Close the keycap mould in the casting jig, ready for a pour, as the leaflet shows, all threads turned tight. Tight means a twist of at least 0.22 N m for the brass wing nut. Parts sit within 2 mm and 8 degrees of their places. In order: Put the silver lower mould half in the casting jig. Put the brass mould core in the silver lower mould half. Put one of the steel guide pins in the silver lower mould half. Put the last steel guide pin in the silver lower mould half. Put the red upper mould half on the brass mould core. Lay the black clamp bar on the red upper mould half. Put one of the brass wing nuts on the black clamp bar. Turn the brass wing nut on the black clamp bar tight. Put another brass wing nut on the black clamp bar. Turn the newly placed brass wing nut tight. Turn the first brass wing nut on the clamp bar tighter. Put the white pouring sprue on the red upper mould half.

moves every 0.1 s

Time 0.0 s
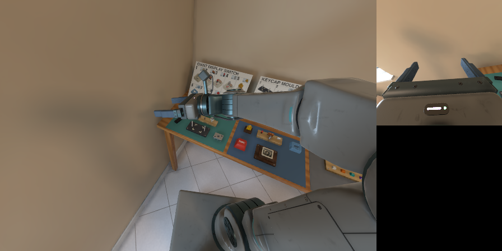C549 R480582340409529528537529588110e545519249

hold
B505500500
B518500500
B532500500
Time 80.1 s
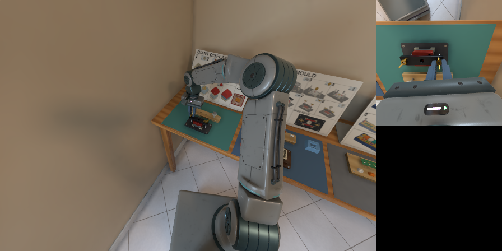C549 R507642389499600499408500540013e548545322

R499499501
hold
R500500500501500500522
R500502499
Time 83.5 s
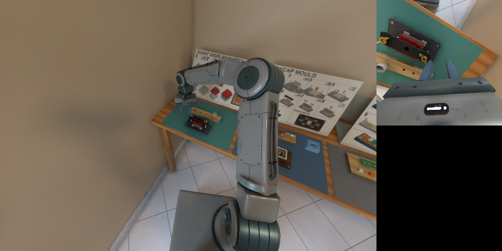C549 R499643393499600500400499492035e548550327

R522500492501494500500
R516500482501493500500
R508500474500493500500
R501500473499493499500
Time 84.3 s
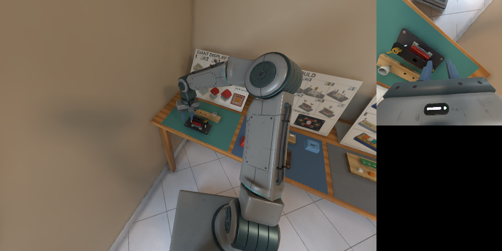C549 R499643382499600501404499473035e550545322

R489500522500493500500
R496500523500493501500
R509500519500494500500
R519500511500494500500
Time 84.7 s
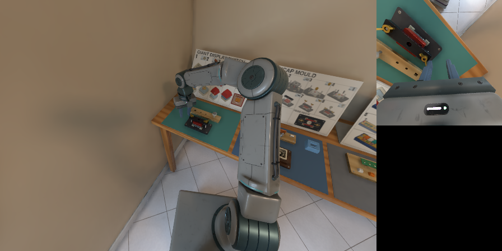C549 R498643390499600500407499464035e549550327

R523500499501493500500e517498496
R521500487501493500500
R516500478500493500500
R509500474500493500500
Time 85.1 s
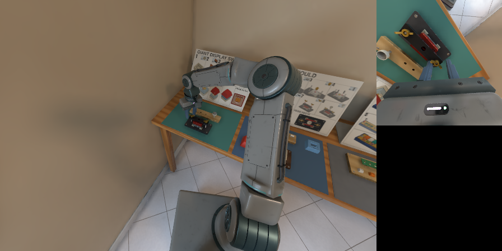C549 R505643387499600501411499455035e555547324

R496500477500493500500
R485500484500494500500
R479500496499494500500
R479500507499493500500
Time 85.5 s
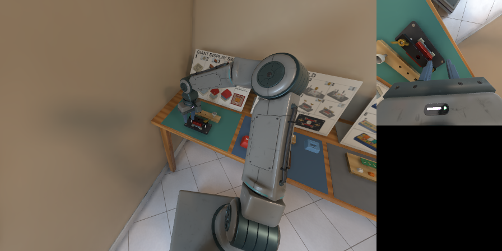C549 R501643381499600501415499447035e554545322

R483500518500493500500
R489500522500493500500
R501500521500493500500
R515500516500493500500
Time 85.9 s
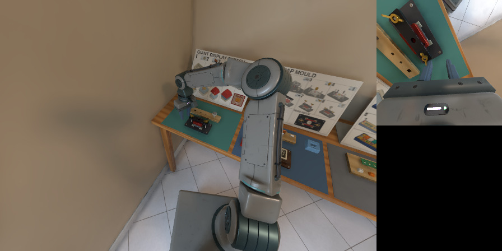C549 R497643388499600500421499439035e552550327

R523500505501493500500
R523500495501494500500e519495492
R517500493500496500500e515496493
R511500498
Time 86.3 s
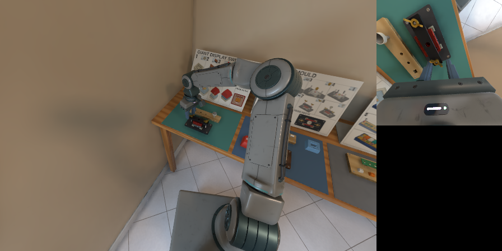C549 R505643388499600501426500433035e557550326

hold
R501500501500500500500
hold
R500500500500500500465
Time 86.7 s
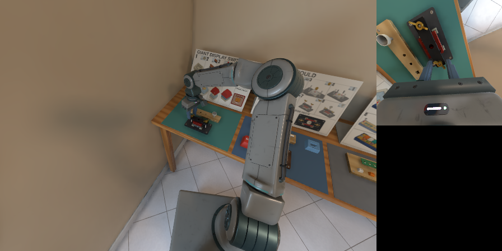C549 R506643388499600500426499433035e558550326

hold
hold
hold
hold
hold
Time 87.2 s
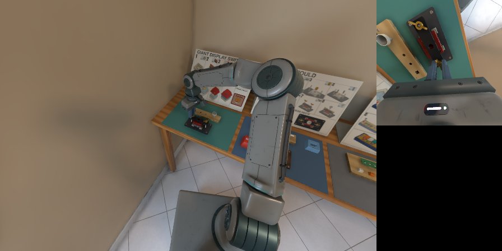C549 R506643388499600500426500433012e558550326

R500500500500518500500
R500500500500537500500
R500500500500547500500
R500500500499547500500
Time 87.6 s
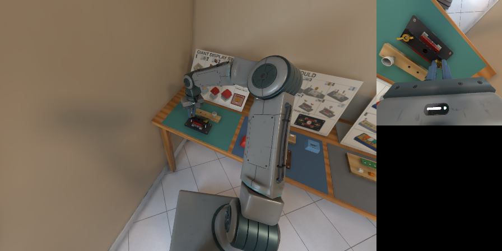C549 R506643389499600501403499475012e554547324

R500500500499545500500e489494496
R500500500499543500500
R500500500499540500500
R500500500499537500500
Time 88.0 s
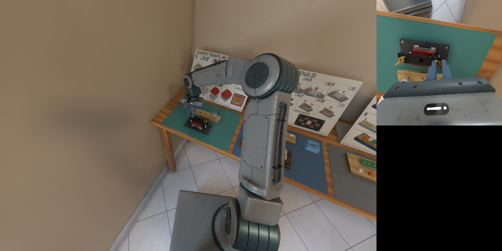C549 R506644389499600501405499533012e549545322

R500500500499535500500
R500500500499534500500
R499500500500535500500
R499500500500535500500e492497497
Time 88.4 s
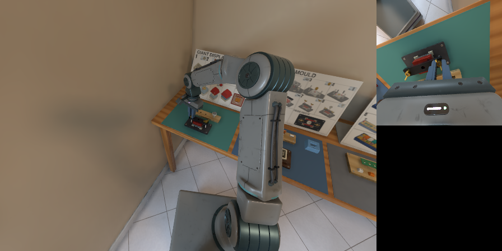C549 R506643388499600501431499572012e545543321

R499500500500535500500
R499500500499533500500
R499500500499527500500
R499500500500519500500
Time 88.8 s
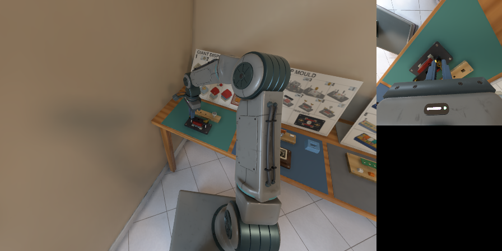C549 R506643388499600500464499593012e541542320

R500500500500496500500
hold
hold
hold
hold
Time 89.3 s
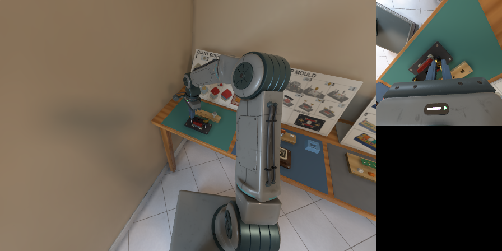C549 R506643388499600500459499591012e541542320

R500500500500499500518
hold
hold
hold
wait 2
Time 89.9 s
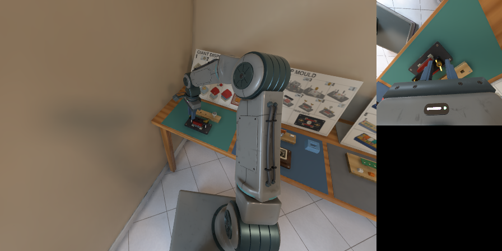C549 R506643388499600500458500591030e541542320

R501490500500497500500
R502480499500491500500
R505475498500482500500
R507478496500474500500
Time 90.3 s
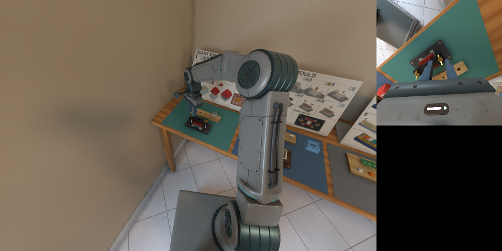C549 R508636388500600500443500582030e543540317

R508483496500469501500
R509486495500468501500
R509490496500468500500
R508492496500467500500e514499497
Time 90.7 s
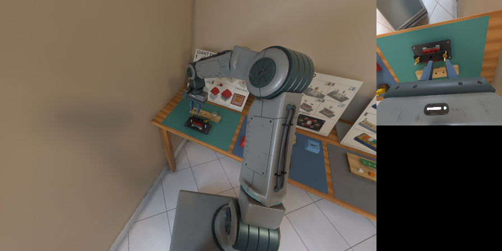C549 R511631386499600500413499549030e547538314

R508494495500467500500e515500498
R509496496500468500500
R508497496500468500500
R507497495500467500500
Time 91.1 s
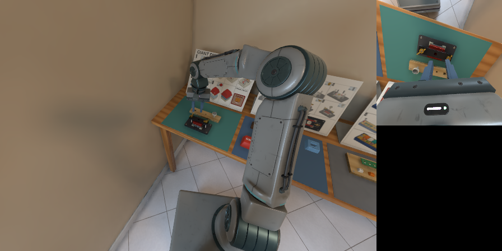C549 R514629384500600500400500506030e553538313

R509498495500467500500
R509498496500468500500
R508500496500468500500
R508500496500467501500e515503500
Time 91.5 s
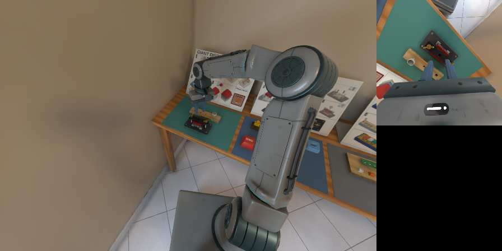C549 R517629382500600500408500461030e557537312

R508501496500467501500e516503500
R509501496500468500500e515503500
R508502495500468500500
R508502495500468500500
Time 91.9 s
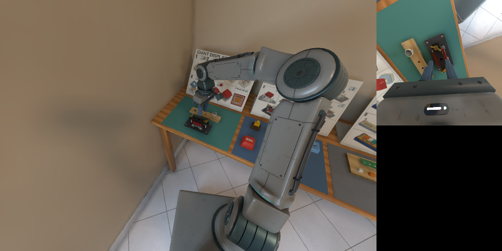C549 R521629381500600500434500425030e564539311

R508502496500468500500
R508503496500467500500
R508504496500467500500
R509505496500468500500e518508501
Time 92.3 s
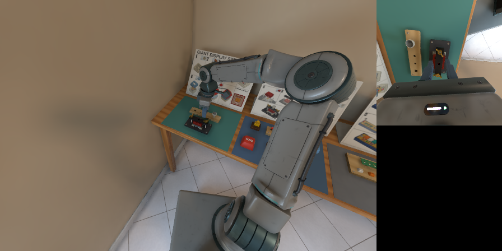C549 R524631379500600500475500403030e569540311

R508507496500469501500
R508509496500471501500
R505511497500479500500
R503512498500487500500
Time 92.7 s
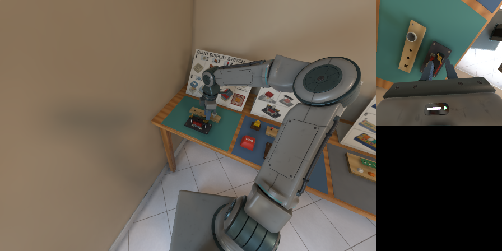C549 R526635378500600500509500400030e575543312

R500509499500494500500
R501505500
R500502500
hold
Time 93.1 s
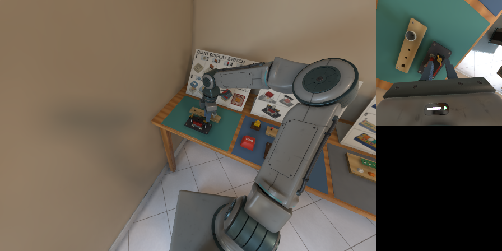C549 R527637378500600500513500401030e576544313

hold
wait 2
R500506499
R499512499500501500500
R499516499
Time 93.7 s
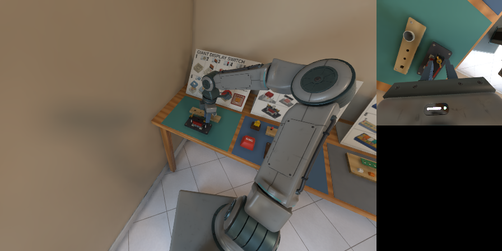C549 R526640377500600500512500401030e576545313

R500514500
R501510500
hold
R500502500
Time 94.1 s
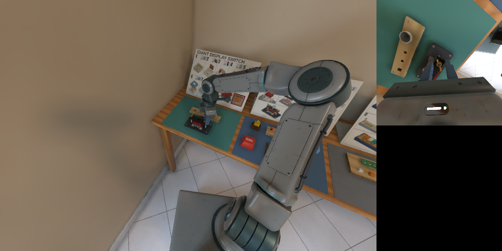C549 R527643377500600500512500401030e576546315

hold
R500500500500500500470
hold
hold
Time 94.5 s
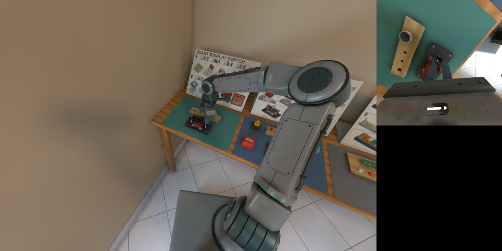C549 R527643377500600500512500401013e576547315

hold
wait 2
R500500500500519500500
R500500500500537500500
R499500500500547499500e484489496
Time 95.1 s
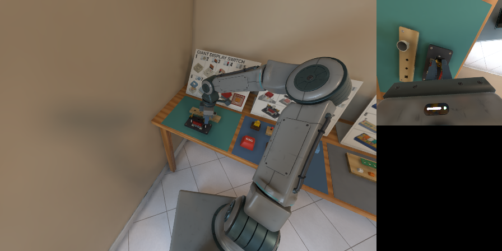C549 R527643378500600500480500402012e573545314

R499500500500547499500
R500500500500546500500
R500500500500544500500
R500500500500540500500
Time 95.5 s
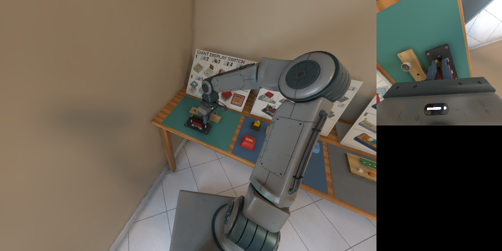C549 R527644377500600500427500432012e567541313

R500500500499537500500
R500500500499536499500
R500500500500533499500e491496498
R500500500500526499500
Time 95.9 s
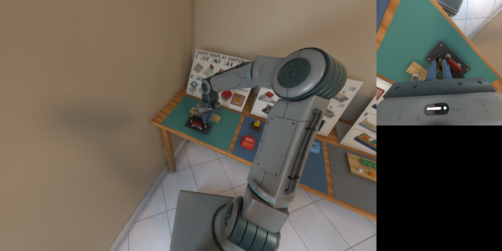C549 R527643377501600500404501473013e562538312

R500500499500518500500
R500500500500513500500
R500500500500511500500
R500500500500511500500
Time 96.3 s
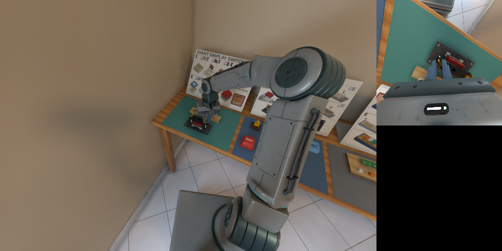C549 R527643377500600500400500491013e560538311

R500500500500513500500
R500500500500521500500
R499500500500529500500
R500500500500533500500
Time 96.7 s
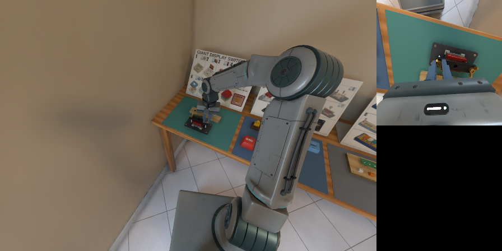C549 R527643378500600500403500523012e557537311

R500500499500534499500
R500500500500534499500
R500500500500535500500
R500500500500491500500
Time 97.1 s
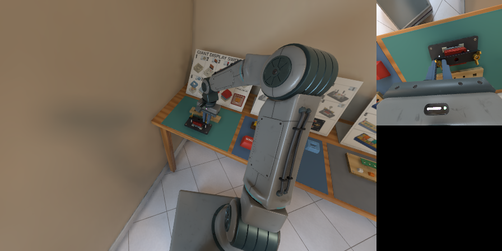C549 R527643378500600500420500560013e553535310

hold
hold
hold
hold
R500500500500499500518
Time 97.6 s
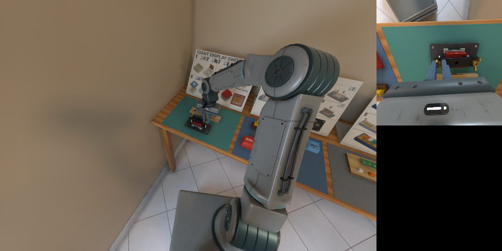C549 R527643377500600500409500542012e554536310

hold
hold
hold
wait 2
R501489501500502500500
